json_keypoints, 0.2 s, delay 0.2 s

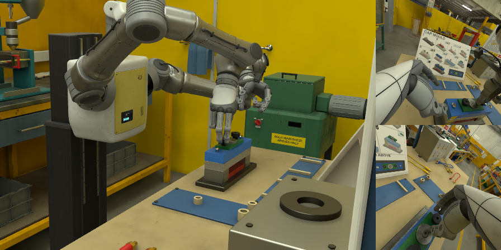R 548 -190 132, -1 0 -100, 16 -99 0, 35, tips 14 25 135, 26 76 136, 7 76 135, -11 43 71. L 561 19 181, -1 -82 -58, -100 2 0, 30, tips 13 -18 134, 16 -83 135, 7 -47 80, -11 -43 71. Base. Camera 963 -1408 484, -39 89 -24, 91 41 3
{"right": {"points": [549.2, -190.4, 252.0, 543.8, -163.2, 132.1, 552.3, -217.3, 132.0], "thumb": [14.3, 25.0, 134.5], "index": [25.6, 75.8, 135.7], "middle": [7.1, 76.0, 135.2], "ring": [-10.7, 43.3, 71.1]}, "left": {"points": [562.4, 116.6, 250.2, 535.5, 19.2, 180.7, 585.8, 18.3, 180.8], "thumb": [13.3, -18.3, 134.2], "index": [16.3, -82.9, 135.3], "middle": [6.8, -46.5, 79.6], "ring": [-10.9, -43.3, 71.0]}, "base": [0.0, 0.0, 0.000]}

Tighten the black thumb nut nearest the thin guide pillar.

{"right": {"points": [547.4, -190.2, 252.9, 523.1, -177.2, 132.9, 571.5, -202.9, 132.8], "thumb": [14.3, 25.4, 133.8], "index": [25.2, 76.5, 135.6], "middle": [7.1, 76.7, 135.2], "ring": [-10.8, 43.3, 71.2]}, "left": {"points": [562.3, 116.2, 250.1, 535.5, 18.9, 180.5, 585.8, 18.0, 180.5], "thumb": [13.1, -17.5, 134.1], "middle": [6.8, -47.2, 79.1], "ring": [-10.9, -43.3, 71.1]}, "base": [0.0, 0.1, 0.000]}
